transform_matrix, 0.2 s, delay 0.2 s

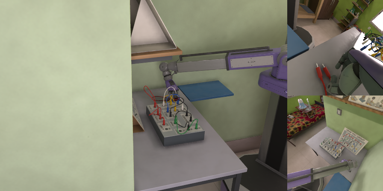R 466 -545 828, -4 -3 -100, 17 99 -3, 6, tips 18 30 104, 18 65 105, 6 36 86, -9 31 78, -18 32 69. Base. Camera 1866 964 1928, -53 -71 -47, -80 60 0
matrix: -0.985 0.167 -0.040 0.466 0.168 0.985 -0.026 -0.545 0.035 -0.032 -0.999 0.828; gripper: 0.006; thumb: 0.018 0.030 0.104; index: 0.018 0.065 0.105; middle: 0.006 0.036 0.086; ring: -0.009 0.031 0.078; little: -0.018 0.032 0.069
base: 0.000 0.000 0.000

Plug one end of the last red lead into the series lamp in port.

matrix: -0.985 0.146 -0.087 0.453 0.148 0.989 -0.019 -0.541 0.084 -0.031 -0.996 0.797; gripper: 0.007; thumb: 0.017 0.029 0.104; index: 0.018 0.066 0.105; middle: 0.006 0.036 0.087; ring: -0.009 0.031 0.079; little: -0.018 0.032 0.071
